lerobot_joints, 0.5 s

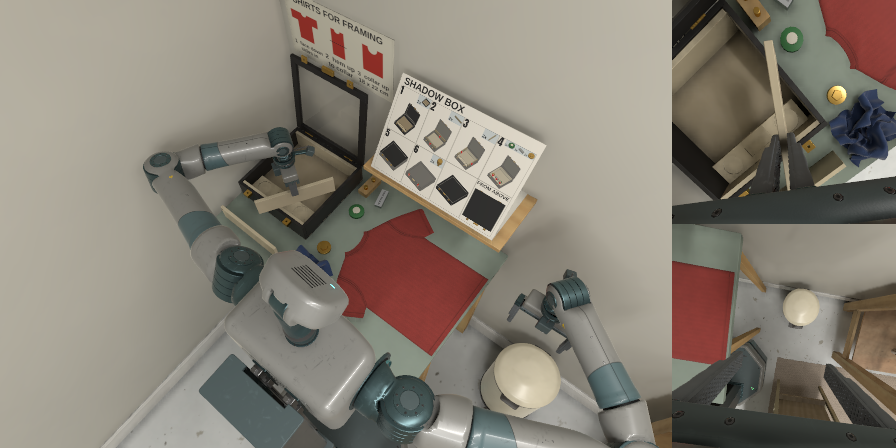R joints 79 69 -77 123 -92 95 -127, 480 -375 279, 0 0 -100, 1 -100 0, 128. L joints 57 79 -68 114 81 -83 1, 469 494 186, 0 0 -100, -55 -84 0, 11. Torso joints 824. Base. Camera -76 -301 1565, 33 37 -87, 63 -77 -9
{"right_j1.pos": 79.2, "right_j2.pos": 68.7, "right_j3.pos": -76.8, "right_j4.pos": 123.2, "right_j5.pos": -91.7, "right_j6.pos": 94.9, "right_j7.pos": -126.8, "right_grip.pos": 100, "left_j1.pos": 57.4, "left_j2.pos": 79.0, "left_j3.pos": -67.8, "left_j4.pos": 113.7, "left_j5.pos": 80.5, "left_j6.pos": -83.4, "left_j7.pos": 0.9, "left_grip.pos": 9, "t1.pos": 824.3, "forward.pos": 0.0, "left.pos": 0.0, "turn_left.pos": 0.0}

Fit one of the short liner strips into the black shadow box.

{"right_j1.pos": 79.2, "right_j2.pos": 68.8, "right_j3.pos": -76.7, "right_j4.pos": 123.2, "right_j5.pos": -91.6, "right_j6.pos": 94.9, "right_j7.pos": -126.8, "right_grip.pos": 100, "left_j1.pos": 62.0, "left_j2.pos": 71.0, "left_j3.pos": -69.2, "left_j4.pos": 108.2, "left_j5.pos": 79.6, "left_j6.pos": -86.9, "left_j7.pos": 23.8, "left_grip.pos": 0, "t1.pos": 823.8, "forward.pos": -0.1, "left.pos": 0.0, "turn_left.pos": 0.0}
